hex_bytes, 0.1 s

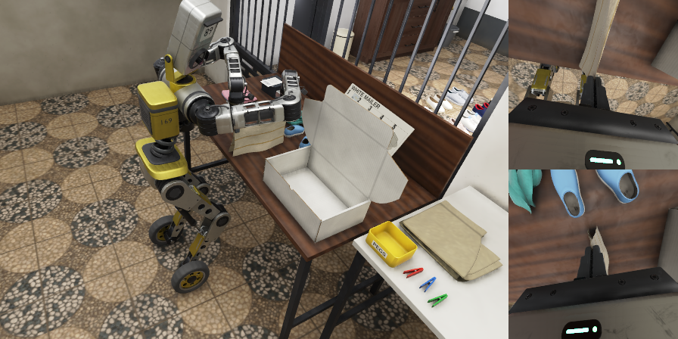R 211 905 1461, 0 100 0, 49 0 -87, 2. L -6 905 1338, 6 99 -10, 49 -12 -86, 2. Base. Camera 1824, 5 64 76, 100 -8 0

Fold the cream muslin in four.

7FF8047B7800800800FEB7FA8067BD7E9807800FFE800800800
